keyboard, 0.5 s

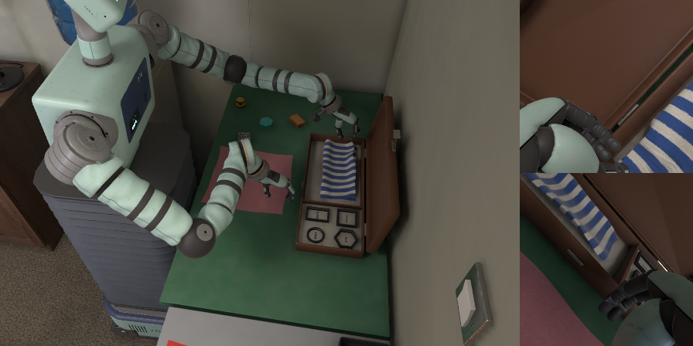R 39 987 792, 1 100 0, 99 -1 -17, 44, tips 13 11 104, 18 67 106, 4 68 105. L 262 945 1002, 5 100 -1, -99 5 16, 13, tips 13 -27 105, 18 -52 105, 4 -52 105. Base. Camera 1025, -1 75 67, 100 2 0

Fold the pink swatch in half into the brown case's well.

R> a3 s8 L> a100 f1 s14 j1 z31 thumb 0 14 0 index 0 -14 0 middle 0 -13 0
